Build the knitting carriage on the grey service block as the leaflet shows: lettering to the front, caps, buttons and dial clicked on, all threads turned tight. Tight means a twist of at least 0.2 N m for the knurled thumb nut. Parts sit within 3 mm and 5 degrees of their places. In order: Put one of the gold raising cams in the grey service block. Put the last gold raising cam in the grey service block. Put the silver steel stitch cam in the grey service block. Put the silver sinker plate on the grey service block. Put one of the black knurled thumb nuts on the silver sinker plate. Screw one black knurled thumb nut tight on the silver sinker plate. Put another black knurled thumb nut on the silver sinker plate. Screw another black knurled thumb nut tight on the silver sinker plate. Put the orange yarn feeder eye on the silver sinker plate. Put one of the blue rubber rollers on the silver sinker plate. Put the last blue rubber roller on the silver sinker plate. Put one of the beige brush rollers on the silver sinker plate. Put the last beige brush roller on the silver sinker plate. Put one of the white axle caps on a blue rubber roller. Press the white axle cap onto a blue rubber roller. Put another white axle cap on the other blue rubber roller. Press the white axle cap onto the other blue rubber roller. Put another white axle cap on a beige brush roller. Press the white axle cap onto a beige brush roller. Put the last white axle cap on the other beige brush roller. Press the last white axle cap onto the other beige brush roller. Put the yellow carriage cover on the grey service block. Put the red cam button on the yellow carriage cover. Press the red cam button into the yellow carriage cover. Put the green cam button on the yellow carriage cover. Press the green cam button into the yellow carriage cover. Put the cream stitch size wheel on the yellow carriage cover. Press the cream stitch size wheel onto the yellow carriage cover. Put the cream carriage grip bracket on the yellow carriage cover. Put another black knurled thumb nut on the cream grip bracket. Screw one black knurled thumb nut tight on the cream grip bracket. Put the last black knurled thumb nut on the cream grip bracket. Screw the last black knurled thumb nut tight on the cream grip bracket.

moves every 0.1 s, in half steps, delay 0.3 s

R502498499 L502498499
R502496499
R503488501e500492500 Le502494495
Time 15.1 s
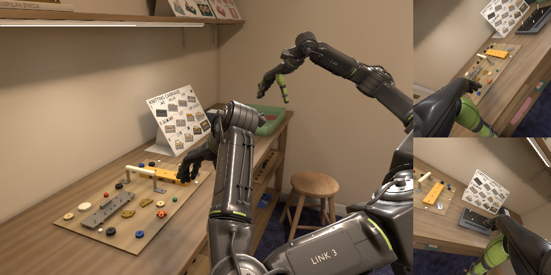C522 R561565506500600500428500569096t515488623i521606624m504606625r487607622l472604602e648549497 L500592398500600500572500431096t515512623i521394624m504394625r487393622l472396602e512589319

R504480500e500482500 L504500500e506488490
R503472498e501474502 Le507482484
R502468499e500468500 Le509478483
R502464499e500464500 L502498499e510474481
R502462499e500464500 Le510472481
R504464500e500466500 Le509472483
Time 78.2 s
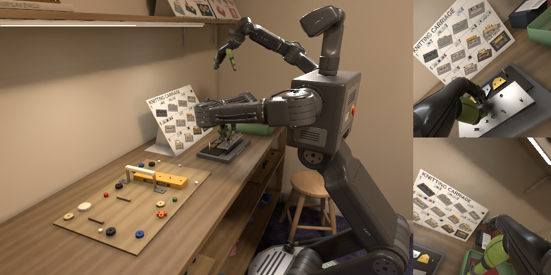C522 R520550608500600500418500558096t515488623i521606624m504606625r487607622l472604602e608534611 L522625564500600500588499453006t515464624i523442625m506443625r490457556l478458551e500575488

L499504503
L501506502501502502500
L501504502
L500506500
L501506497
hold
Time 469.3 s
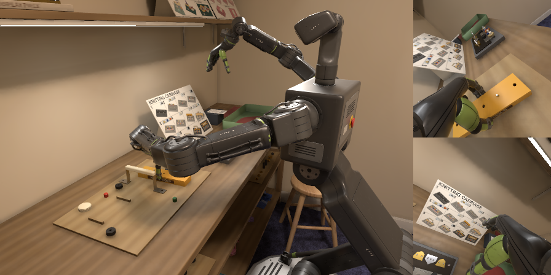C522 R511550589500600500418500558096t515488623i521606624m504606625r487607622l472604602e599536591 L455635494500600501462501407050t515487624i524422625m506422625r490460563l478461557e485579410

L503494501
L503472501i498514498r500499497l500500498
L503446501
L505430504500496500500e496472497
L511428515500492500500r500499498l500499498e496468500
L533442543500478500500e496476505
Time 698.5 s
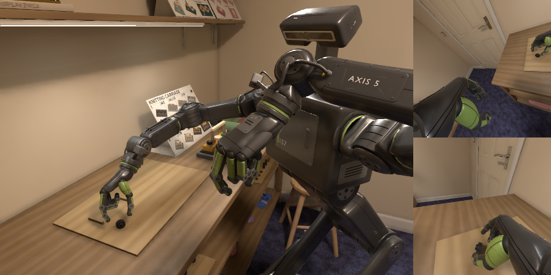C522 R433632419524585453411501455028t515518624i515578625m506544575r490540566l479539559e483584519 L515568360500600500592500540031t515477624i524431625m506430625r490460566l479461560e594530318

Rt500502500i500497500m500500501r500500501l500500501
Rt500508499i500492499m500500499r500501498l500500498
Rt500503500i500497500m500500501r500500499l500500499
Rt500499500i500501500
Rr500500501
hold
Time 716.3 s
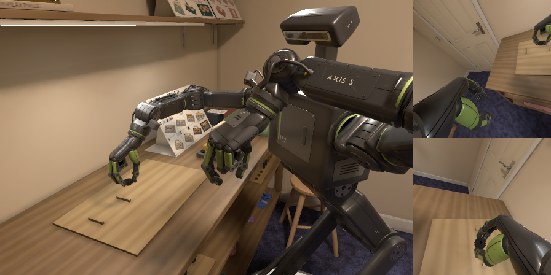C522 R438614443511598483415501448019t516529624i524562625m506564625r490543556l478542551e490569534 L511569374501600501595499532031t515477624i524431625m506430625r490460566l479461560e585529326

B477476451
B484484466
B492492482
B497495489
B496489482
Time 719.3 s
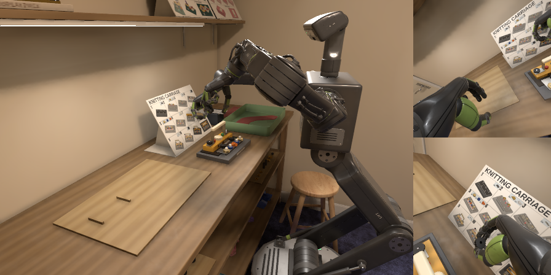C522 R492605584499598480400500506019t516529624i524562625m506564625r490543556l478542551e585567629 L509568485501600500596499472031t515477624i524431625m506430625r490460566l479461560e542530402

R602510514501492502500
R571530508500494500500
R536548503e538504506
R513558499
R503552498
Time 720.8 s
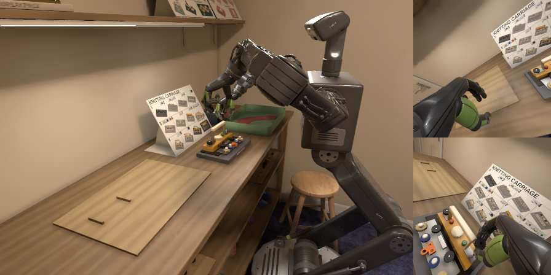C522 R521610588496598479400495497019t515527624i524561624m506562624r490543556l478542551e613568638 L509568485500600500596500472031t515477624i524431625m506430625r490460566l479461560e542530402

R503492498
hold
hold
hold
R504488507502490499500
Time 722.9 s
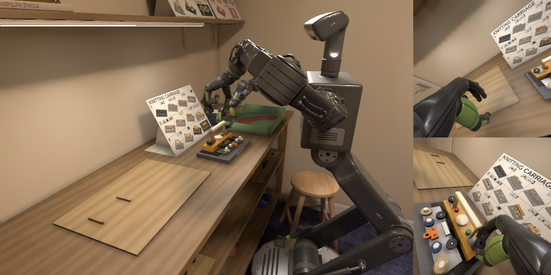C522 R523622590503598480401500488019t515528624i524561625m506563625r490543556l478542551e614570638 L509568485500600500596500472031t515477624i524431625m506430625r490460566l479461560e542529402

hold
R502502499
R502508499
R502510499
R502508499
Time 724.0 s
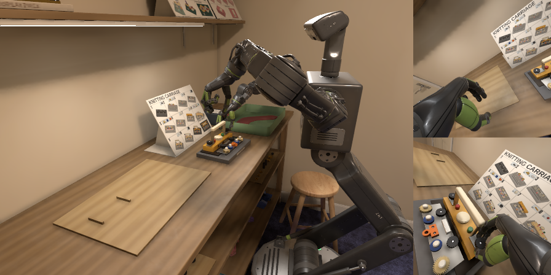C522 R523626590502598479401500488019t515528624i524562625m506563625r490543556l478542551e614572638 L509568485500600500596500472031t515477624i524431625m506430625r490460566l479461560e542529402

R508498498500576500500
R507500496499586498500t503511497i498492497
R504500495498594501500
R504500495498598501500e416528476
R506498494500600500500
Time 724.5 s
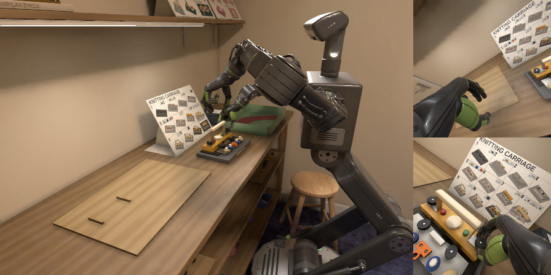C522 R523626590494598481405500532019t514530624i525563625m506565625r490543556l478542551e614573637 L509568485500600500596499472031t515477624i524431625m506430625r490460566l479461560e542529402

R503498494500600500500
R503500494500588500500e405522452
R503498494502550499500
R504498495502516499500
hold
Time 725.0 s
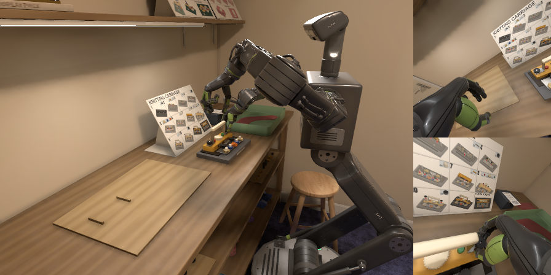C522 R523626590480598493467500594019t515529624i524563625m506564625r490543556l478542551e592581630 L509568485500600500596500472031t515477624i524431625m506430625r490460566l479461560e542529402

hold
R503498496499500498500t500507498i499494498m500495498
Rt500502500i500498500m500499500
Rt500498500i500501500m500502500
Rt500496500i500504500m500504500
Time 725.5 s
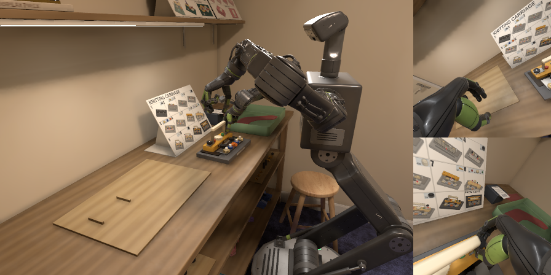C522 R523626590479598497481499598019t516529624i524563625m506564625r490543556l478542551e585582627 L509568485500600500596500472031t515477624i524431625m506430625r490460566l479461560e542530402

hold
hold
hold
hold
R501498502500488500500
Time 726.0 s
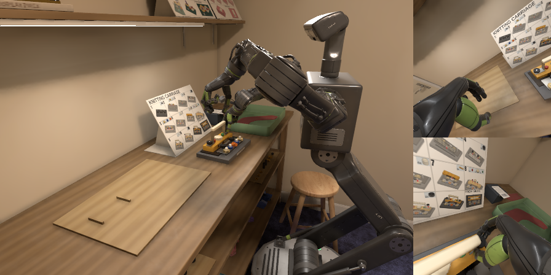C522 R524626589480598496481500598027t516525624i525567625m507569625r490543556l478542551e585582627 L509568485500600500596500472031t515477624i524431625m506430625r490460566l479461560e542530402

R502498503500450500500
R501496506500416500500e587468545
R502496503501402502500
R502496503499400503500i500501500r500499502l500499501
R501498502498398501500t499499500i499501500r500498506l501498505
R498496501500402500500r500498506e567468518
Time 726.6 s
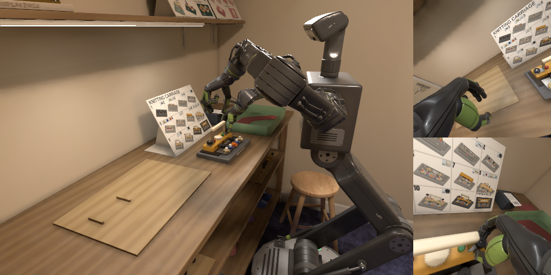C522 R523626590483598490449500586028t516525624i525567625m506569625r490543556l478542551e594579632 L509568485501600500596499472031t515477624i524431625m506430625r490460566l479461560e542530402

R498496501501414502500l500500503
R497496502499424503500i500501500r500500502l500500502
R498496501499442503500r500500502
R498496501499472503500l501499502
Rr500500502l501499502
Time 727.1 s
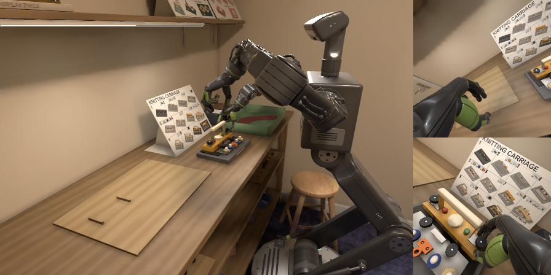C522 R524626590498598480401501514029t515524624i524568625m506569625r490541561l479540555e614571638 L509568485501600500596499472031t515477624i524431625m506430625r490460566l479461560e542530402

Rl500500502
Rr500500502l500500502
Rt500504500i500496500m500495500r500499502
R502496499
Ri500496500
Rt500503499i500499499
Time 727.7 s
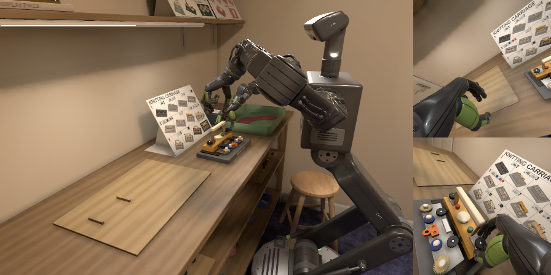C522 R523626590503598480401500488029t515524624i524569625m506569625r490541565l479539559e614571638 L509568485500600500596500472031t515477624i524431625m506430625r490460566l479461560e542530402

Rt501514496i499494498m499493497r500500497l500500498
Rl501500497
R503498498500514500500
R503498498500542500500t502515496i499495499m500492497r500500497l501501497
R506498499500564500500t502517495i499493498m500491496
R505498497500578500500t502517495r499500497l500500498
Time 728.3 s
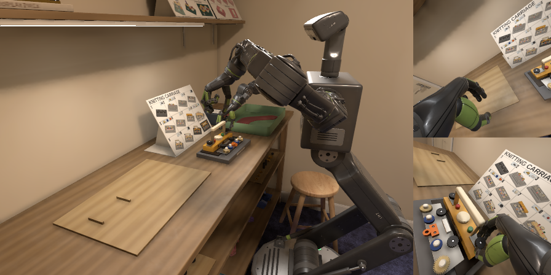C522 R523626590503598480401500488020t515529623i524564624m506565625r491540564l479539558e614571638 L509568485500600500596500472031t515477624i524431625m506430625r490460566l479461560e542530402

R505498497498590501500t502518494i499491497m500490496r499500497l500500498
R505496497498596501500t502520493i498489497m500487495l500500498
R503496496499598498500r500501497l500501498e408524475
R503496496499600498500t501519494i498490497m499488496l500501498
R503496496500602500500t501518494m499490496e390524451
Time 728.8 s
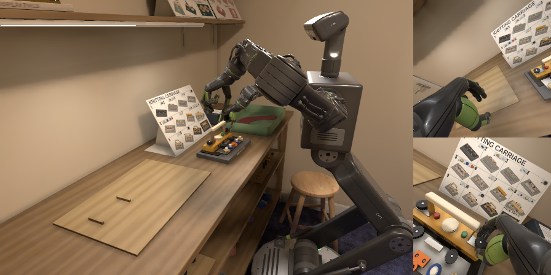C522 R524626590490598482411500546019t515530623i524564624m506565625r490540560l479540554e610574637 L509568485500600500596500472031t515477624i524431625m506430625r490460566l479461560e542530402

R503496496502576499500t501516495i499493498m500492497r500501499l500501499e419512461
R503496498502534499500t501513497i499495499m500493498l500501499
Rt501510497i500496499m500494498r500501499
Rt501508498i500496499m500495498r500501499
Rt500506498i500497499m500496498
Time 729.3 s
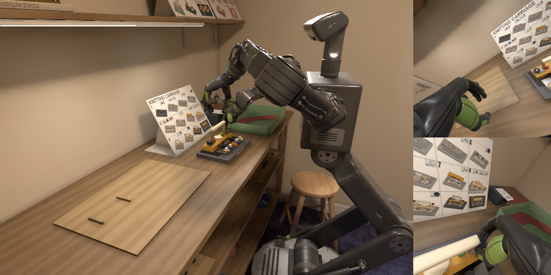C522 R523626590479598495477500597019t515530624i523563625m506564625r490541557l478541552e586580628 L509568485501600500596499472031t515477624i524431625m506430625r490460566l479461560e542530402

Rt500503499i499499499m500498499
Rt499500500i499500500m499500500r500499501
Rt500498500i500502500m500502500
Rt500497500i500504500m500504500
Rt500497500
R502498499
R500500500500474500500m500501500r500500503l500499501
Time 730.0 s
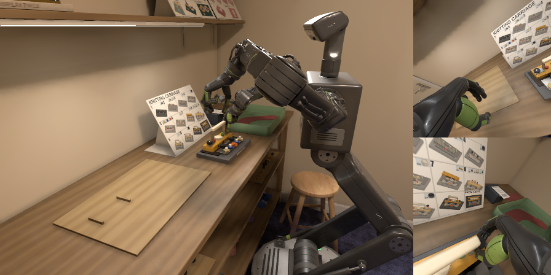C522 R523626590479598496481500598023t515528624i524565625m506566626r490541557l478542551e585580627 L509568485500600500596500472031t515477624i524431625m506430625r490460566l479461560e542530402

R501500502500434500500r500499504l501498505
R502498503500408500500l500498504e593468544
R504496503500400500500i500500501r500499505l501498504
R501498502500398500500r500500504l500499504
R500498500501398502500r500500504
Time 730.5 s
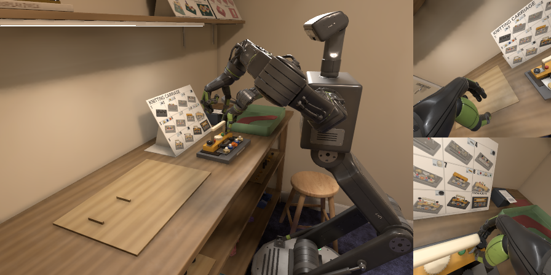C522 R523626590481598491459500591029t515525624i524569625m506569625r490541559l478541552e591578631 L509568485501600500596499472031t515477624i524431625m506430625r490460566l479461560e542530402

R498498501501406502500l500500503e558472513
R498496501499420503500r500500502
R497496502499428503500
R498496501499452503500
hold
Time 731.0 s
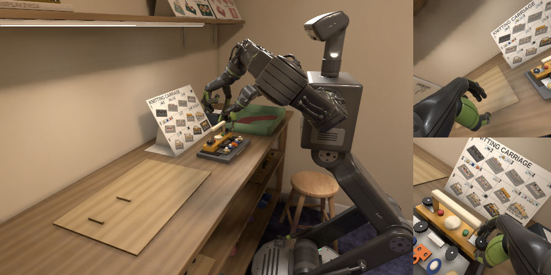C522 R524626590496598481403501523029t515525624i524569626m506569625r490540565l478539559e613571637 L509568485500600500596500472031t515477624i524431625m506430625r490460566l479461560e542530402

hold
R502498499500500500500
hold
hold
Rt500502501i500495500m500496500
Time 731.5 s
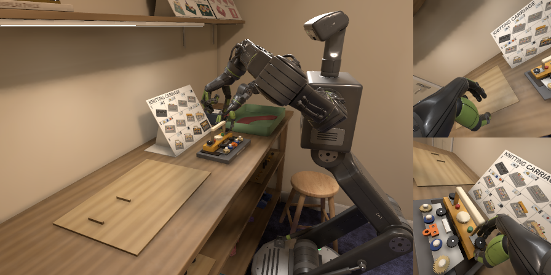C522 R523626590502598480401500488029t515525624i524569626m506569625r490540566l478539559e614569638 L509568485500600500596500472031t515477624i524431625m506430625r490460566l479461560e542530402

Rt500504501m500495500
Rt500504500
Rt501507498i500496499m500497499r500500499
R503496498500502500500t500502499i500499499m500499499r499500500
R503498498500524500500t500502500
R505498497499554498500t500501500i500499500
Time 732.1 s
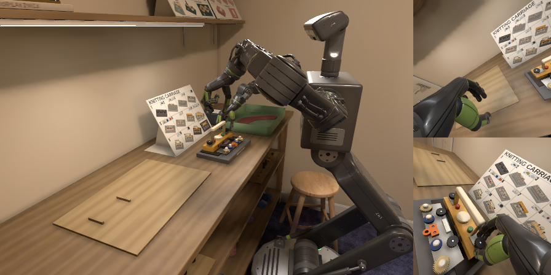C522 R523626590502598480401500488023t515527625i524565626m506565626r490540566l478539559e614569638 L509568485500600500596500472031t515477624i524431625m506430625r490460566l479461560e542530402

R505496497500572500500t501505499i499496499m500497499r500500499
R503496498500582500500t501510497i499493498m500494498r500500497l501501498
R503498498498588501500t501512497i499493498m500493498
R503498498498594501500t501510497r500500497l501501497
R503496498500598500500r500500497
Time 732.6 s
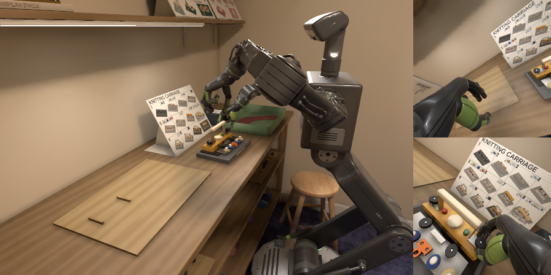C522 R524626590495598481404500529021t515529624i524565625m506566625r490540566l478539559e613570638 L509568485500600500596500472031t515477624i524431625m506430625r490460566l479461560e542530402

R503496496500598500500t501508498m500495498l500500498e395522460
R503496496500596500500i499495499r500500497l500500498
R503496498502564499500t502507498i499496499l500500498
R504496500501524497500m500496499r500501497l501501498
R504496500t502504499i499497499m500497499l500501498
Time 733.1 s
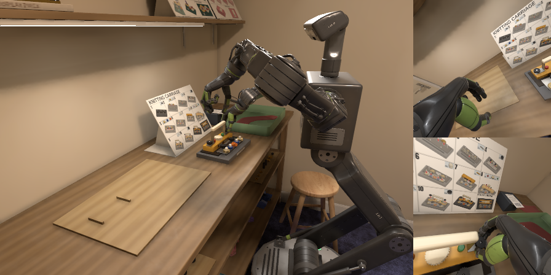C522 R523626590480598492462500593019t514530624i524563625m506565625r490540561l479540556e593577632 L509568485500600500596499472031t515477624i524431625m506430625r490460566l479461560e542529402

R504496500500500500500t501503499i499498499m500498499
Rt501504499r500501500
Rt500504499m500498499
Rt500502500i500499500m500499500
Rt500499500i500501500m500501500r500499500
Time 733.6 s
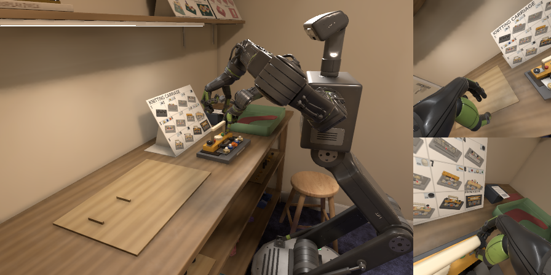C522 R523626590479598496481500598021t515529624i524564625m506566625r490541558l478541553e585579627 L509568485500600500596500472031t515477624i524431625m506430625r490460566l479461560e542529402

Rt500497500i500503500m500503500
Rt500496500i500503500m500504500
Rt500497500m500502500
R500500500500496500500i500502500r500500501l500500501
R501500502500462500500r500500503l501498503
R502500503500424500500r500500504
R502498503500404500500l500499502e599468546
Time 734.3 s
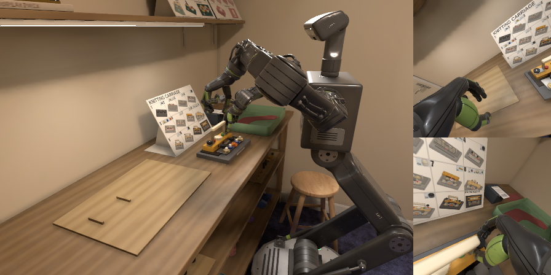C522 R524625590479598496480500598028t515525624i524568625m506569625r490540558l478541553e585579627 L509568485500600500596500472031t515477624i524431625m506430625r490460566l479461560e542529402

R502496503500400500500t500499500r500500502l500500502
R501496502501400502500r500500502l501499502
R500498500499400503500r500500502l501500502e576472517
R499498498498410501500r500500502l500500502
R497494502499420503500r500500502
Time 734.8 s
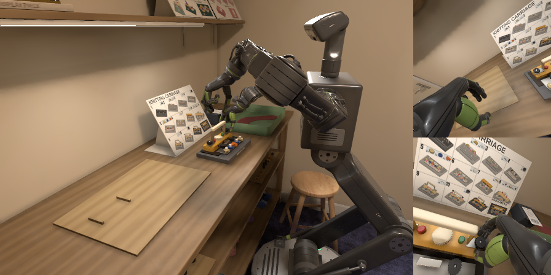C522 R524626590489598484419501559029t515525624i524569625m506569625r490540563l478539556e603574635 L509568485500600500596500472031t515477624i524431625m506430625r490460566l479461560e542530402

R497496502499434503500l500500502
R498496501499462503500
hold
hold
Ri500499500m500499500
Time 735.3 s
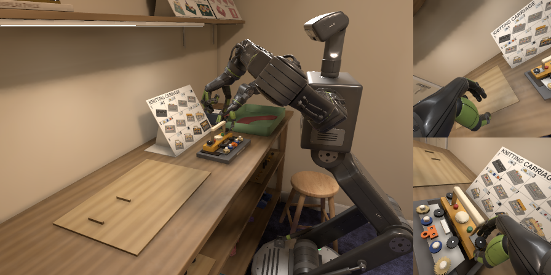C522 R523626590503598479400501490030t515524624i524569625m506569625r490540566l479539559e614569638 L509568485500600500596500472031t515477624i524431625m506430625r490460566l479461560e542530402

Rt500504500i500495500m500495500
hold
hold
hold
Rt501509498i499495499m500495498r500500498l500501498
Rt501515496i499493498m500492497r500500497l501500497
